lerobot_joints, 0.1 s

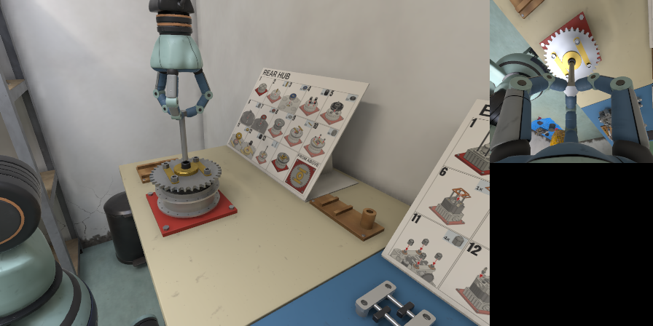R joints -3 -22 113 -1 78 66, 276 11 206, -2 -1 -100, 45 -89 0, 14, tips 0 -15 132, 13 7 131, -13 6 131. Torso joints 126. Base. Camera 108 -483 345, 49 76 -42, 84 -54 1
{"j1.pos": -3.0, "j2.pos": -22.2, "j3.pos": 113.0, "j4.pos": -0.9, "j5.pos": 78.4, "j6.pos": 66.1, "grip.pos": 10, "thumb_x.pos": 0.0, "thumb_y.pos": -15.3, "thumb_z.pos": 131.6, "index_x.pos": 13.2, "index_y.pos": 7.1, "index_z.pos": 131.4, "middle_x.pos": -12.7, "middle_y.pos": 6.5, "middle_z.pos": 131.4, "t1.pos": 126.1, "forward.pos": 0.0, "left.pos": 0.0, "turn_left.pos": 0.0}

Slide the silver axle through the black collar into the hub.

{"j1.pos": -3.0, "j2.pos": -22.1, "j3.pos": 113.6, "j4.pos": -0.9, "j5.pos": 77.7, "j6.pos": 66.2, "grip.pos": 0, "thumb_x.pos": 0.0, "thumb_y.pos": -8.4, "thumb_z.pos": 127.6, "index_x.pos": 4.1, "index_y.pos": 2.2, "index_z.pos": 124.8, "middle_x.pos": -4.0, "middle_y.pos": 1.4, "middle_z.pos": 125.0, "t1.pos": 126.2, "forward.pos": 0.2, "left.pos": -0.1, "turn_left.pos": 0.0}
